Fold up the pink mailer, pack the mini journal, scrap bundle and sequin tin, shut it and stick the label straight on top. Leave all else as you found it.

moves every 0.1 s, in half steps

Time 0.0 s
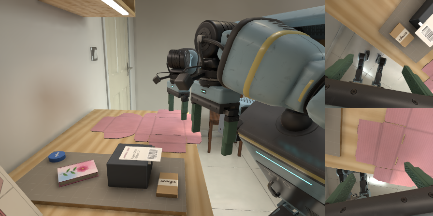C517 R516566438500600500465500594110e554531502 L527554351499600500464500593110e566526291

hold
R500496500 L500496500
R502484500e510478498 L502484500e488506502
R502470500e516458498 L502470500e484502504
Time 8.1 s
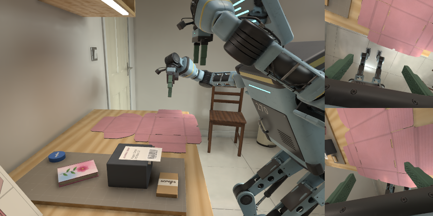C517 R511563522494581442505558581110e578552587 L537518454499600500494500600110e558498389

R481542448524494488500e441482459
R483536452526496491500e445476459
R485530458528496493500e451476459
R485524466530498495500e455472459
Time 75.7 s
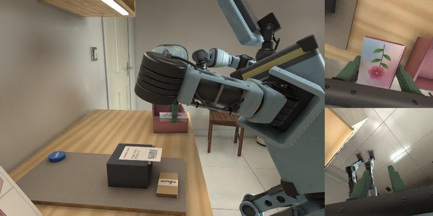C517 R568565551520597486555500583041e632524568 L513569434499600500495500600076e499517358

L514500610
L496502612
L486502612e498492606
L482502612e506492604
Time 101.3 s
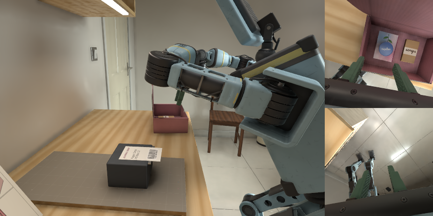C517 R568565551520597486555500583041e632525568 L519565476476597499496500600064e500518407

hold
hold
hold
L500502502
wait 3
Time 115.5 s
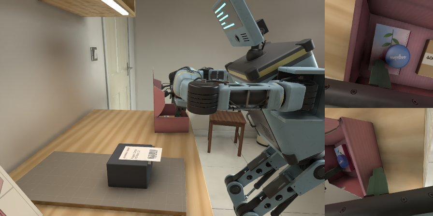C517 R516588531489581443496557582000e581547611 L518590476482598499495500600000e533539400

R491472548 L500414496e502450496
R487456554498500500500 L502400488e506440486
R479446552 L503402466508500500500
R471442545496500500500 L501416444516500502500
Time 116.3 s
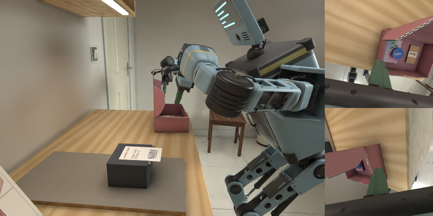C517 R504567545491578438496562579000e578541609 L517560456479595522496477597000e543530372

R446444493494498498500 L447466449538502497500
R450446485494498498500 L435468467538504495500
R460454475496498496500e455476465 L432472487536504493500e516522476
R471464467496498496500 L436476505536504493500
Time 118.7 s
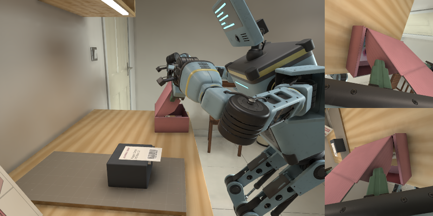C517 R511559525485573433497567574000e576539608 L514560465479573565497433574000e549543361

R542550501500506506500 L542552505500494506500
R536552499500504506500 L536556505500494506500
R530552499500504506500 L530554503500494506500
R518534498 L518534502
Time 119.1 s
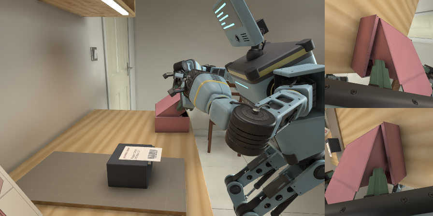C517 R518569525480572434496567574000e585543613 L520570466474572564497433574000e553548358

L506514502
hold
hold
R498494510506490508513 L482494478498510490500
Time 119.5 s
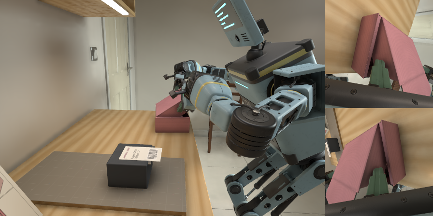C517 R519570525479572434496567575000e586543614 L521571466473572564497433574000e553549358

R498488520512478518508e506488504 L465488457500522480500
R498484524514472522500 L445490459504526476500
R500484524516472522507 L430504475505524474500
R500486524516472520500 L418516490503520474500
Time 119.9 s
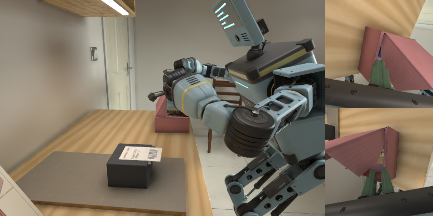C517 R519567530480576438473557578012e586541614 L510570458496574567497432574000e552549359

R498484522516472520505 L412524500503518474500e451508567
R500482514516472518500 L416526506504516476500
R502482510514474516508 L422524510504514480500
R500482508514474516500 L439524533502512482500
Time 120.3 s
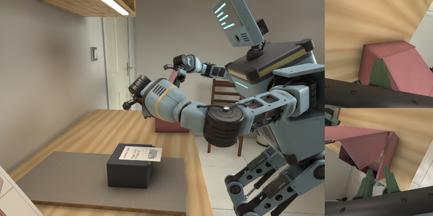C517 R519563534482580443448542575025e585540614 L491576460520570568494431572000e542551375

R500480506516472516510 L463526565500510484500
R502478502518470514500 L482528590500508486500
R502476500518470514511 L494526600500504488500
R502476498518468514500 L502522590500502492500
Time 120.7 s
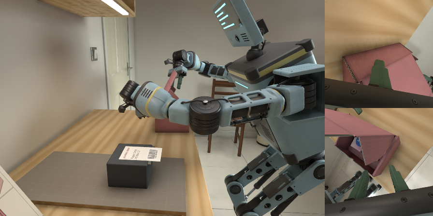C517 R519559534485585449430528566046e581538612 L487581476530567568491431572000e534553397

R502476498520468512511e474478486 L509516572500502494500e491498560
R502474494520470512500 L511512552
R502474494518470514511 L511506538
R500476496518470514500 L513506530500500500500
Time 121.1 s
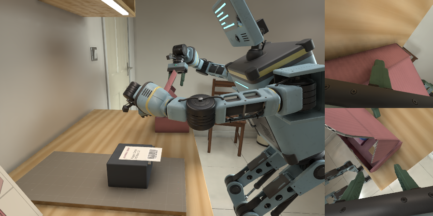C517 R520553533487590459413510549068e576534608 L490584490533566567490432572000e533553406

R500476496518470512511 L513504530
R500474496520470512500 L512504522
R500474496520468512510 L506502510
R500474496518468514500
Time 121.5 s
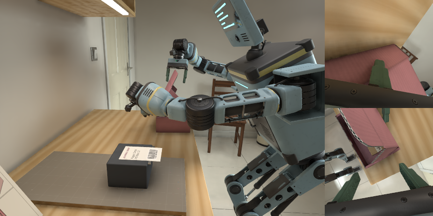C517 R520547532487594469404496527089e570530604 L492584493533566567490432572000e533554408

R500476496518470514511
R500474496520470514500
R500474496520470512500 L500500500
R500480496514476508500e490480488
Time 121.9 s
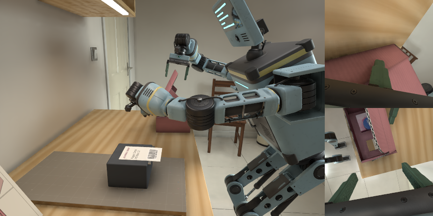C517 R520542531483596478401484504100e567526600 L492584493533566567490432572000e533554408

hold
hold
hold
R494500496
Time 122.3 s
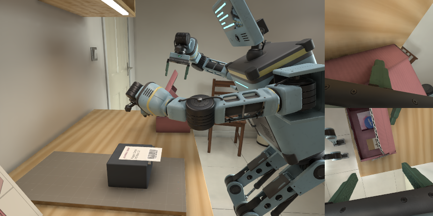C517 R519541531483596479401483501100e566524600 L492584493533566567490432572000e533554408

R475492468506502500500
R455484437514504500500
R466488411516502500500e438460415
R488496402516500500500e456444417
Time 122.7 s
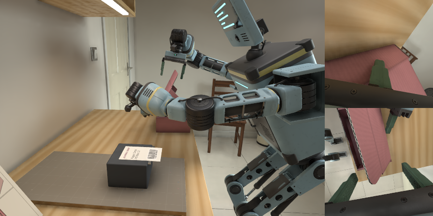C517 R513539520483598487401484501100e556519587 L491584493533566567490432572000e533554408

R500498402516500502500e462446413
R504502406516502502500e464460411
R508526422512500502500
R515552446508500502500
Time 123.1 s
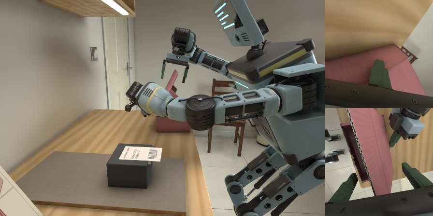C517 R514541500482598498402482500100e549511570 L492584493533566567490431572000e533554408

R518570476504500504500
R520574494500500508500
R516570500500500514500
R506574500500500518500e502526522
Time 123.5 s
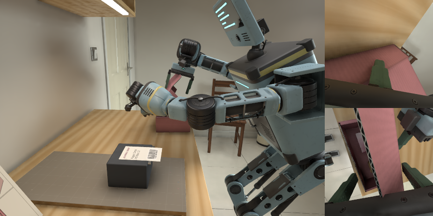C517 R518554497472596500404472500101e547516570 L491584493532567568490431572000e533554408

R492580500498498520500
R484590502500498518500
R476600502500498514500
R472584501500498510500
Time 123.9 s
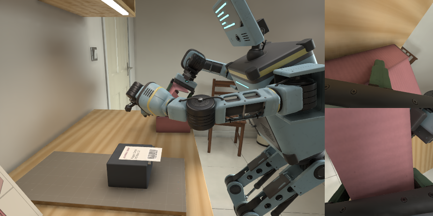C517 R516566496453588500412453500100e547521573 L492584493532566567490431572000e533554408

R498508502498498498500
R524442500498498484496
R534412501500500478500
R532408501500500476495e512446492
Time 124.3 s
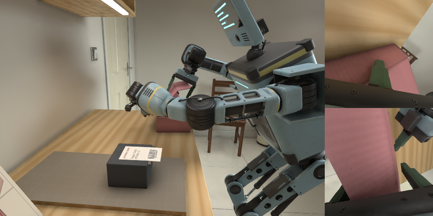C517 R520557497460592500408460500091e548518573 L492584493533566567490432572000e533554408

R520406500500500478500
R508404500500500478495
R496406500500500478500
R490412500500500480500e508454474
